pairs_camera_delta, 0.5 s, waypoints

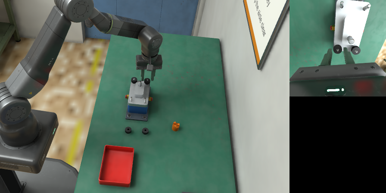R 12 -85 1491, -6 66 75, -99 3 -10, 34. Base. Camera 1175, 6 -66 -75

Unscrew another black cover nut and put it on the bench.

position x=-1 y=+6 z=+6 rotation rx=-2.6 ry=+30.4 rz=+34.6 grip=+1
